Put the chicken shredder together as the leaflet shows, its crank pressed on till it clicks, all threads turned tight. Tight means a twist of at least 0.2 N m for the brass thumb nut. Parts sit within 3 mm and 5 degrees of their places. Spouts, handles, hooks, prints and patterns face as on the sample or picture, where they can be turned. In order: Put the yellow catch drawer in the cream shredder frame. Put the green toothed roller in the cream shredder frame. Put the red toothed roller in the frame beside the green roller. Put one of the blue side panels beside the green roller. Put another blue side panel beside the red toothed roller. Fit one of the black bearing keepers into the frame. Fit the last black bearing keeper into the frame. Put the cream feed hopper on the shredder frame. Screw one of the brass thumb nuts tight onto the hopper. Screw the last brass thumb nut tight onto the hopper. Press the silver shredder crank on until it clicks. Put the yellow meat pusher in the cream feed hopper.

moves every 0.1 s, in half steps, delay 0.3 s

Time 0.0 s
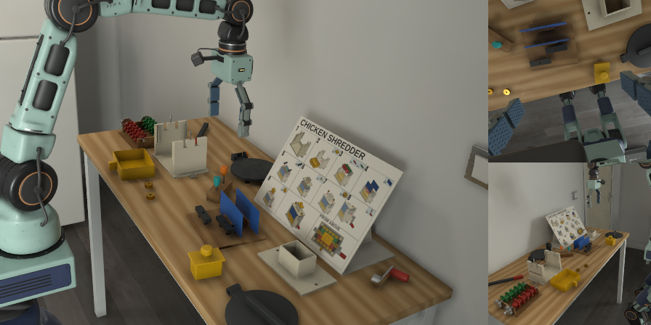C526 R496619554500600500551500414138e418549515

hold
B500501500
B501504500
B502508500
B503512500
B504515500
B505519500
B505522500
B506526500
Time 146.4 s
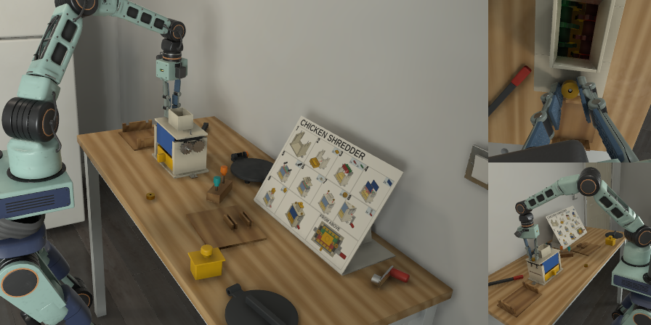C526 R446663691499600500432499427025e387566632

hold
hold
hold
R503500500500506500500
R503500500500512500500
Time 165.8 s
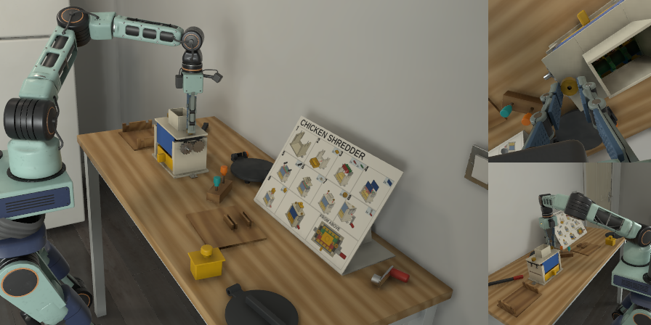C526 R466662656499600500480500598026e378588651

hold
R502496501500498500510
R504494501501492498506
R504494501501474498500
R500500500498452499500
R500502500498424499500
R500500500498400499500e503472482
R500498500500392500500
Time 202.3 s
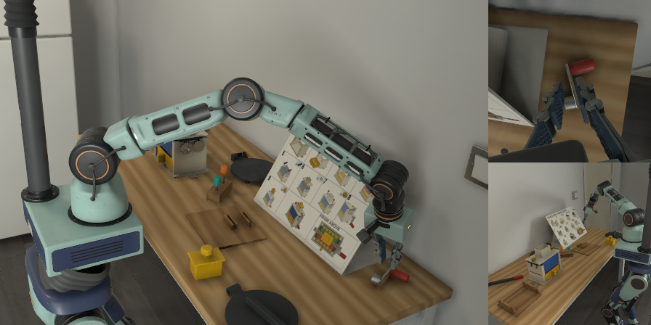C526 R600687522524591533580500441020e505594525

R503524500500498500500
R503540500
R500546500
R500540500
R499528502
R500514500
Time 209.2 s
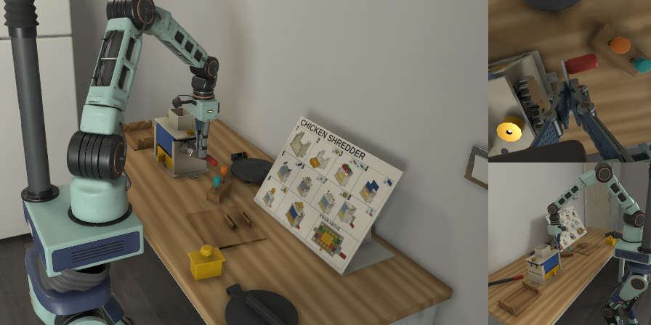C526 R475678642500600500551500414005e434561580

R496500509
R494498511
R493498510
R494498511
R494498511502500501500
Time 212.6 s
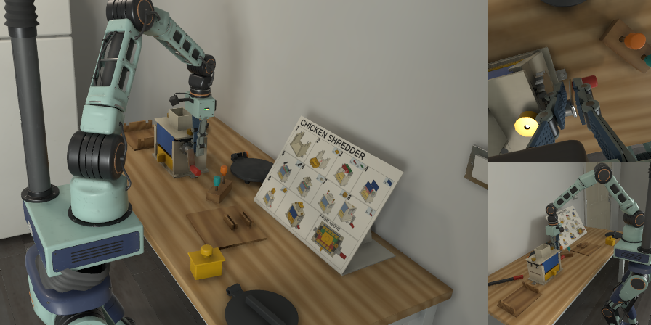C526 R473677646499600501551501414014e434562582

R500398500500500500532
R503418492
R509448482499500502500
R520476457498502503500
R530492430498504503500
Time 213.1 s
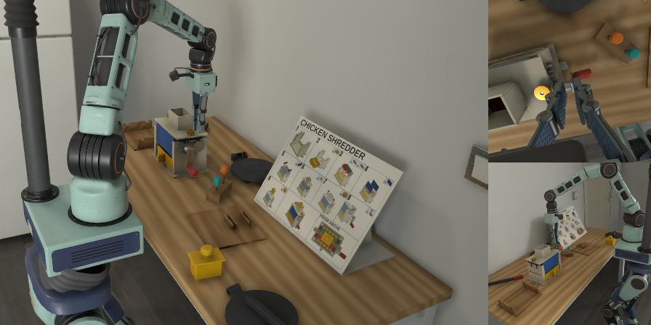C526 R473655646500600501551501414014e432556573

R540502405498504503500
R545506391496504505500
R547514388496504505500
R547522388496504505500
R543528387496504505500
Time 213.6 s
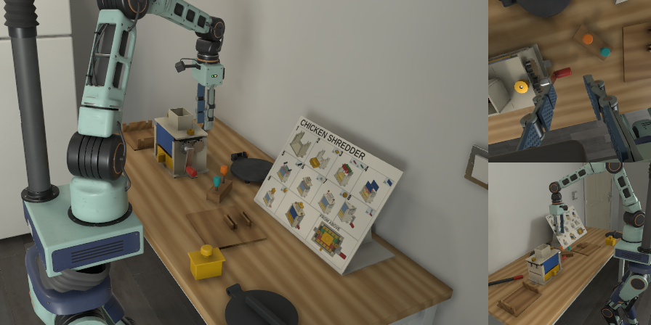C526 R479648631498600500549501413046e433551563

R537530385496504505500
R525528384498504503500
R513528380498506503500
R502528378495506504500
R496530379495504504500
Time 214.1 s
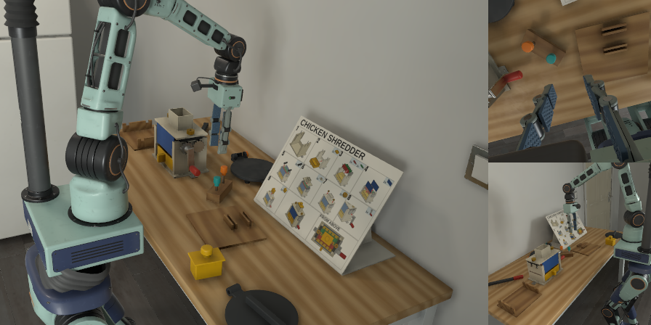C526 R491654601493600498546502411046e436546550

R491530383496504505500
R491528380498504503500
R491528380498504503500
R491528380496504505500
R492528381496504505500
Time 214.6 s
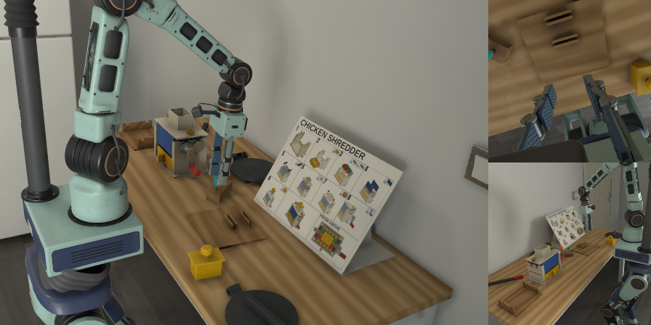C526 R492662568489599497542502409046e435544537

R493528384495504504500
R493526394495504504500
R493524410
R498524440496502502500e524504521
R499526469e527506531
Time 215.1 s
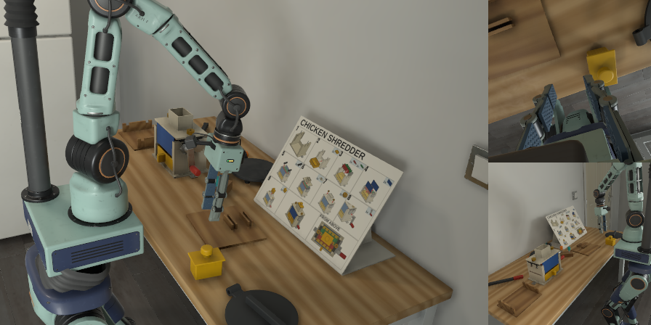C526 R490670535486599496538502407046e434543530

R503518490
hold
hold
hold
hold
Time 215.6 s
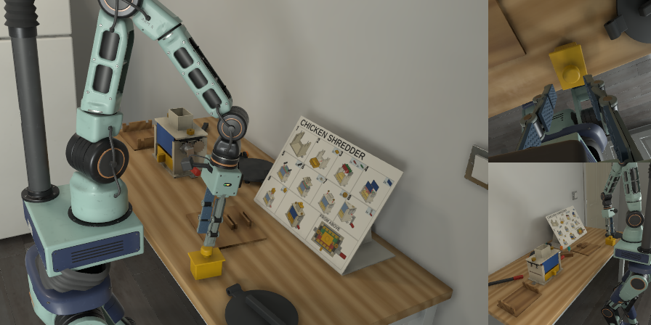C526 R489676521483598495536501407046e440544534

hold
hold
hold
hold
hold
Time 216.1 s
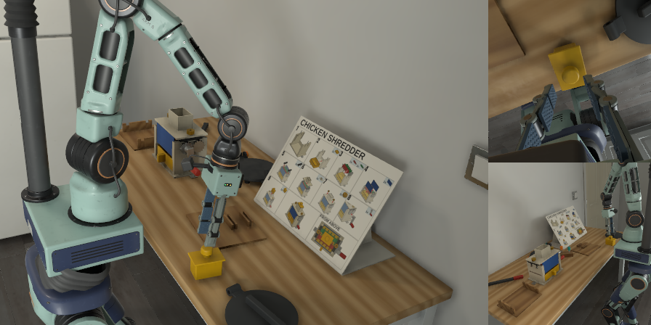C526 R489676521484599494536501407046e440544534

R501508498500498500500
R502520497498496499500
R501532498
R501538498
R501534498
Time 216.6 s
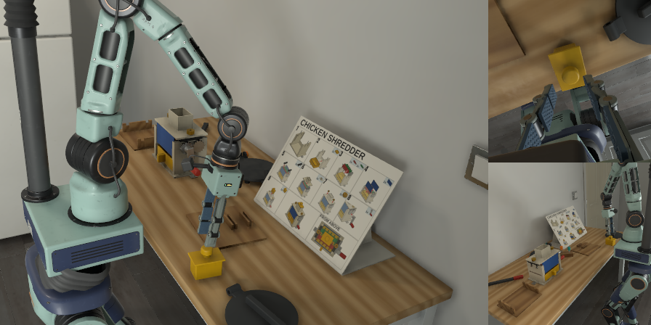C526 R489677521484599494537501407046e441544535

R500524500
R499512502
R500504500
hold
R500500500500500500460
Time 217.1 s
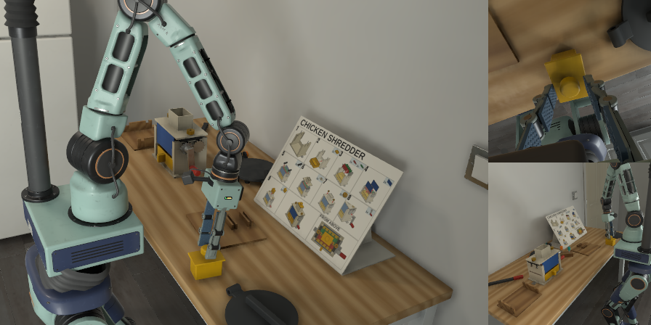C526 R490685521484598494538500407046e449547541

R500500500500500500460
R500500500500500500460
R500500500500500500464
hold
hold
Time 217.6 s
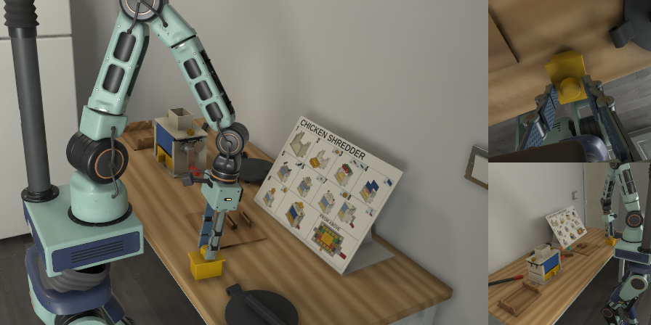C526 R490686521484599494538500408036e449547541

hold
hold
hold
hold
hold
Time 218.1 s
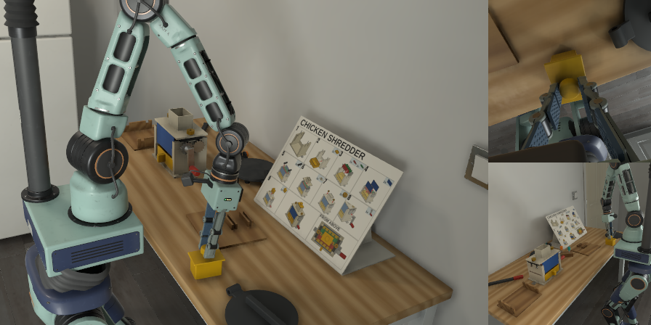C526 R490686521484599494538500408028e449547541

hold
hold
hold
R500484500
R500466500
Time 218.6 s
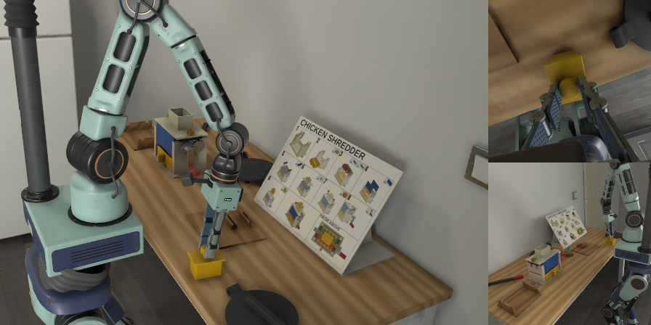C526 R490686521484599494538500408028e449547541

R502436504
R502412511502502501500
R507402533502508501500
R514408558499514502500
R522432587499522502500
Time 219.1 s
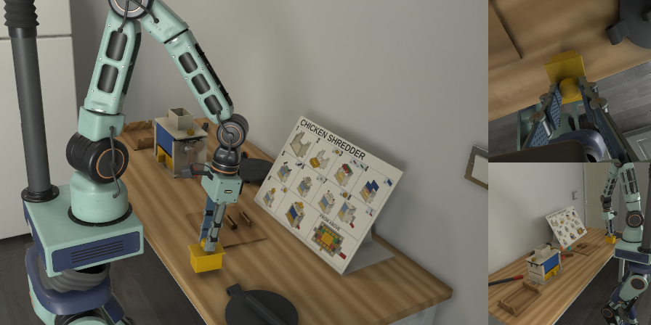C526 R490678521485599493538500407028e442545536

R526452608500528503500
R528464619502530501500
R528468622500530500500
R527470621501530498500
R525470622503530500500
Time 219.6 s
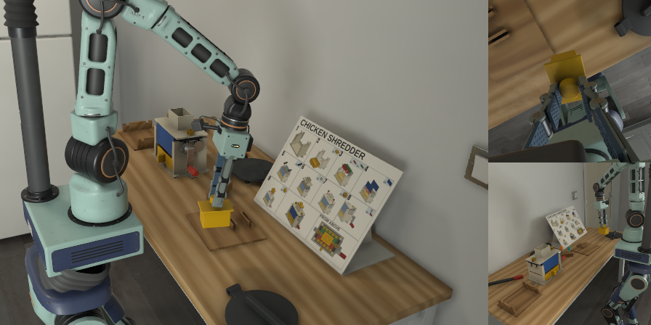C526 R494657539483598496523500403028e432543527

R519470620503530500500
R509468620503530500500
R495468622502532501500
R481468621502532501500e495508539
R466468617501532498500e486506532
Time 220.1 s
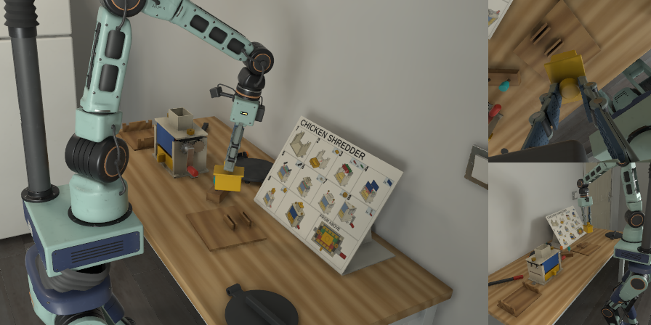C526 R500649571483598500495499400028e438545541

R455468612501530498500
R449468607503530500500
R445470606502530501500
R442474606502530501500
R439480610502530501500
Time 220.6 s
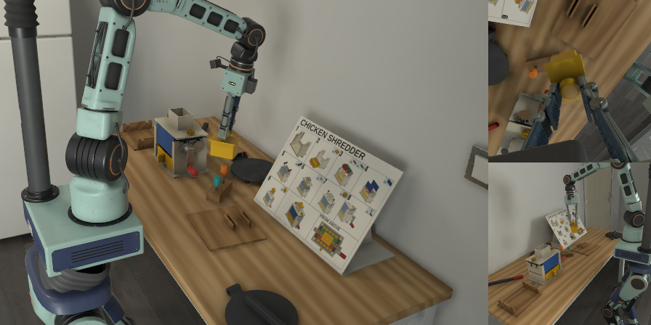C526 R494640603484599505467499406028e436547551

R441488608503530500500
R441496608503532500500
R441500608502532501500
R441500611502530501500
R442500609501530498500e474532563
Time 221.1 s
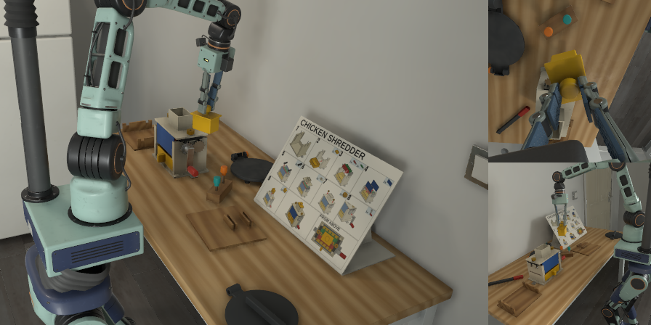C526 R478634632486598510442500419028e432549559

R442500606501530498500
R447500593503526500500
R459502577503522500500
R477506547503514500500
R487512523502508501500
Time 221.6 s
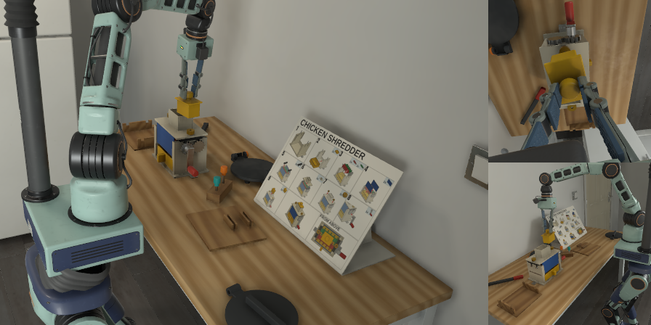C526 R461633662489599513421500439028e427557576

R498508506
hold
R501500498
hold
hold
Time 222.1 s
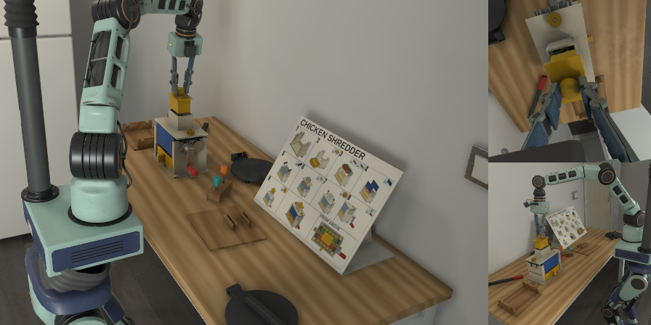C526 R455635674491598515414500449028e425563583

R502502497
R504504495
R502506497
R501508498
R500510500
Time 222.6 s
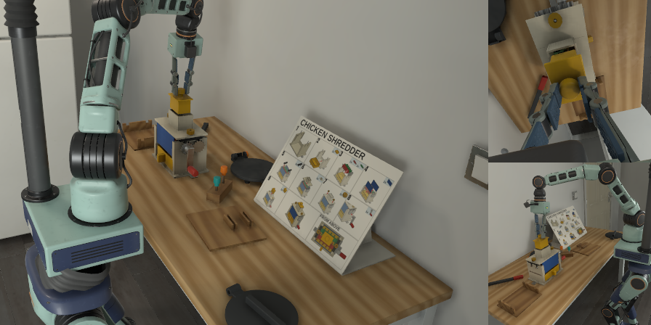C526 R455636673491598515414500449028e425563583

R500512500
R500512500
R500510500
R498510499
R498510499
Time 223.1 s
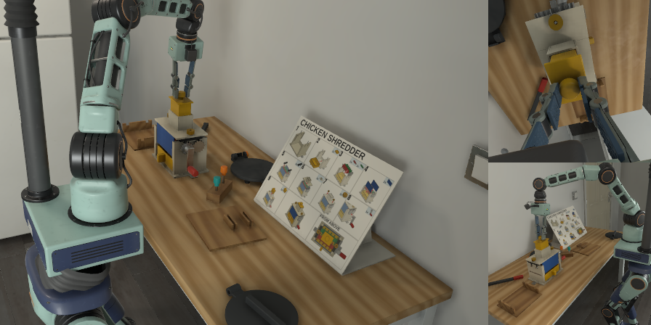C526 R455639673491598515414500449028e425563583

R500510500
R500510500
R500510500
R500510500
R500510500
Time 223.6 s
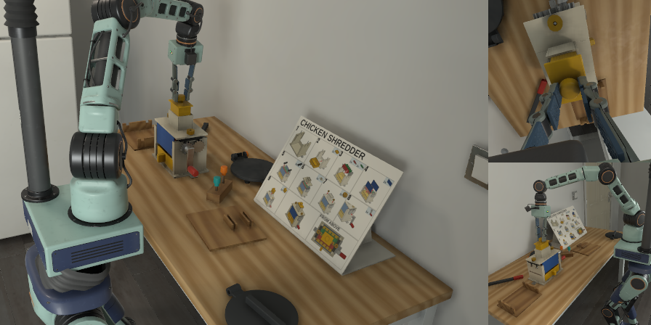C526 R455642673491598515414500449028e425563583

R500510500
R500510500
R500512500
R500512500
R498510499
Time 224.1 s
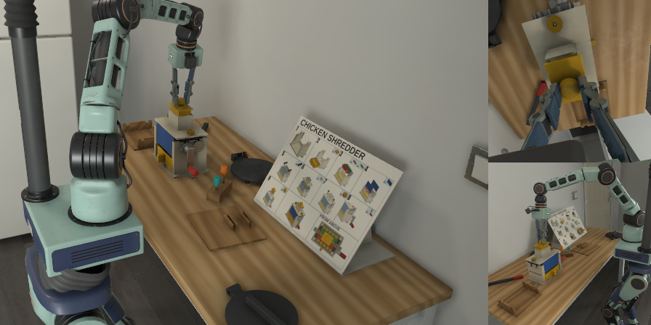C526 R455644673491598515414500449028e425563584

R498510499
R500510500
R500510500
R501510498
R500508497
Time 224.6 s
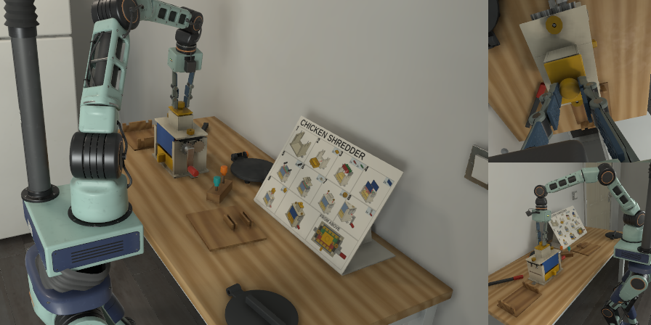C526 R455648673491598516414500449028e424563584

R500512497
R500500500
hold
hold
R501500498
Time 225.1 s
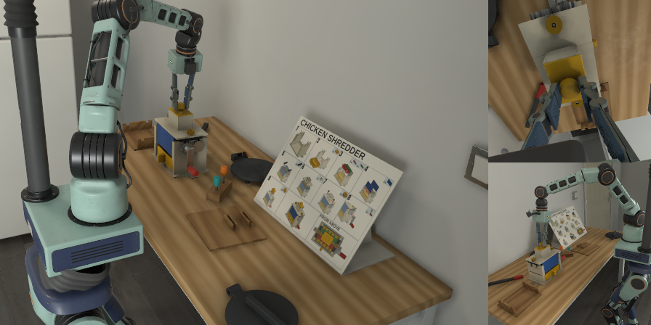C526 R455649673491598516414500449028e424564584

hold
hold
R501500498500500500516
hold
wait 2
R500496500
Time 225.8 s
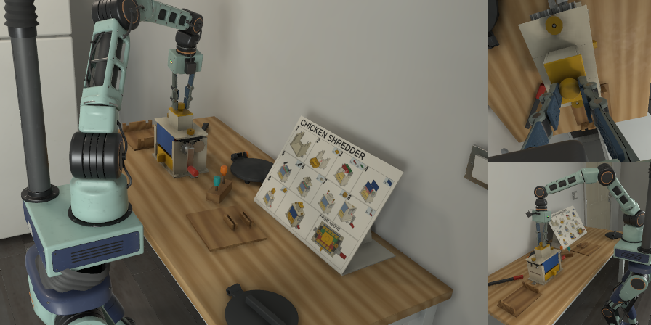C526 R455649673491598515414500449030e424564584

R500486500
R500468500
R500446500
R499434492500500500540
R499436474500500500540
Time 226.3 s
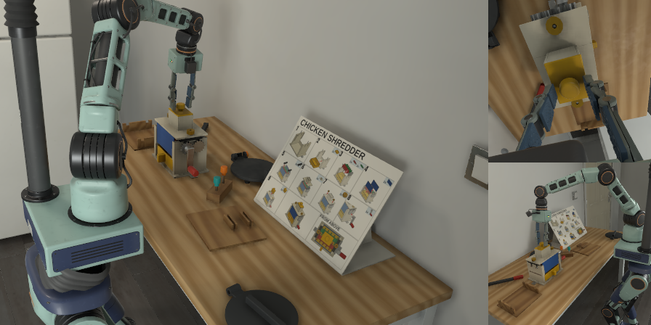C526 R455647673491598515414500449045e424563584

R501444453500500500540
R503460427500500500540
R505472411499500502540
R504476405499500502540
R504478408497500500539
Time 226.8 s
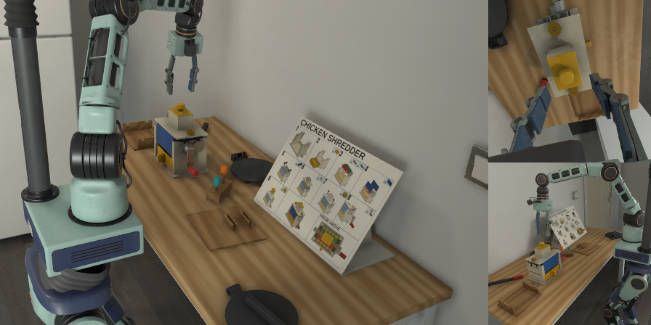C526 R455632667491598516414500449071e424558577

R502480414
R502484428
R502488451
R501494473
R500498490
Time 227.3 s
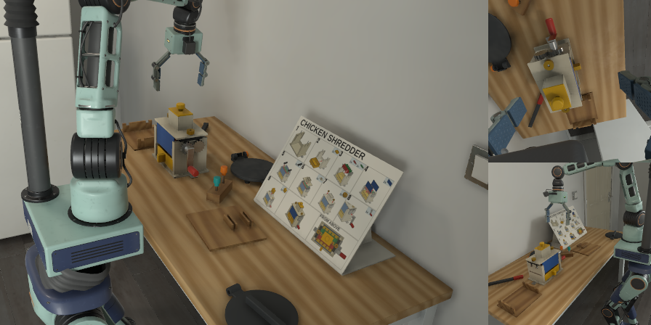C526 R457625643491598516414500449138e425547554

R500500497
R500500500500500500500
hold
hold
hold
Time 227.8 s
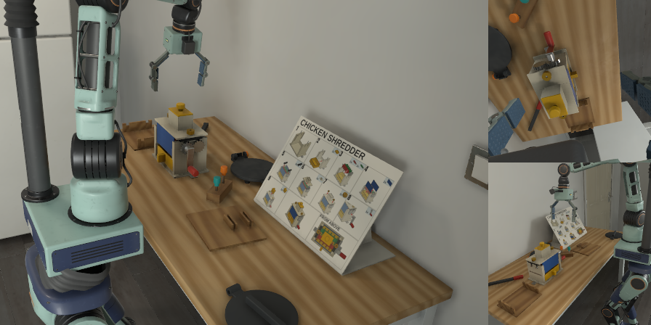C526 R457624636491598515414500449138e425545547

hold
hold
hold
hold
hold
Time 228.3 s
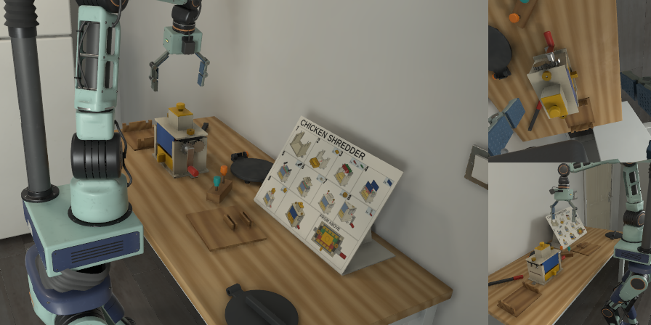C526 R457624636491598515414500449138e425545547

hold
hold
hold
hold
hold
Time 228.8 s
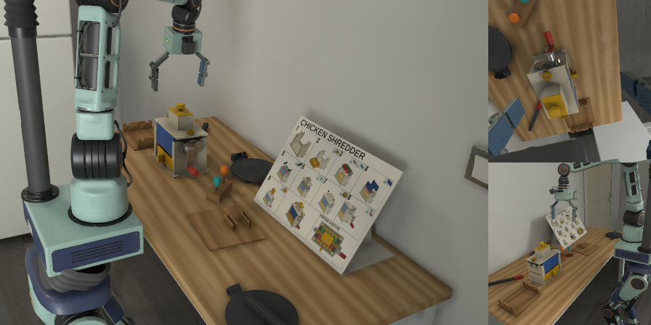C526 R457624636491598515414500449138e425545547

done
